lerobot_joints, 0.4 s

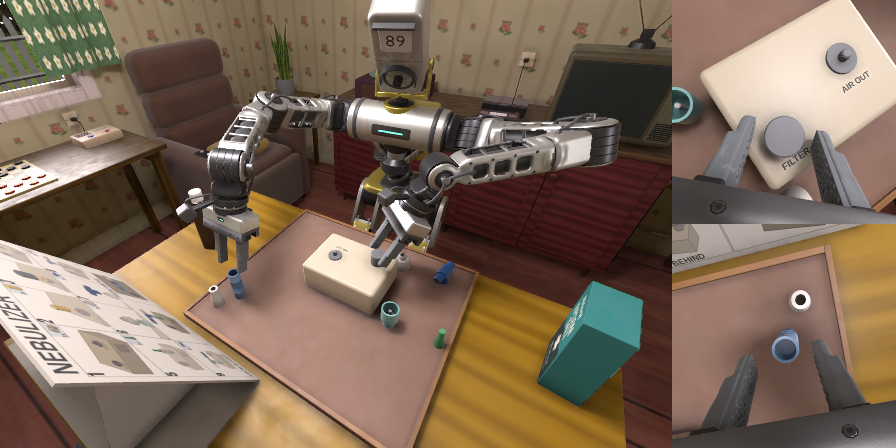R joints 109 10 -118 43 -67 75 -147, 649 -137 118, 26 -2 -97, -6 -100 0, 48. L joints 120 49 -114 112 102 -53 11, 475 128 113, 33 -37 -87, -75 -67 0, 49. Torso joints 342. Base. Camera 951 299 584, -68 -40 -62, -49 87 -3
{"right_j1.pos": 109.3, "right_j2.pos": 9.6, "right_j3.pos": -118.3, "right_j4.pos": 43.0, "right_j5.pos": -67.1, "right_j6.pos": 75.3, "right_j7.pos": -147.3, "right_grip.pos": 43, "left_j1.pos": 119.8, "left_j2.pos": 49.2, "left_j3.pos": -114.4, "left_j4.pos": 111.8, "left_j5.pos": 101.6, "left_j6.pos": -52.8, "left_j7.pos": 11.3, "left_grip.pos": 44, "t1.pos": 341.8, "forward.pos": 0.0, "left.pos": 0.0, "turn_left.pos": 0.0}

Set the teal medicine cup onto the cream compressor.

{"right_j1.pos": 109.4, "right_j2.pos": 9.6, "right_j3.pos": -118.3, "right_j4.pos": 42.9, "right_j5.pos": -67.0, "right_j6.pos": 75.4, "right_j7.pos": -147.4, "right_grip.pos": 43, "left_j1.pos": 122.6, "left_j2.pos": 48.2, "left_j3.pos": -113.6, "left_j4.pos": 109.3, "left_j5.pos": 106.4, "left_j6.pos": -56.4, "left_j7.pos": 7.8, "left_grip.pos": 52, "t1.pos": 340.3, "forward.pos": 0.1, "left.pos": -0.1, "turn_left.pos": 0.0}
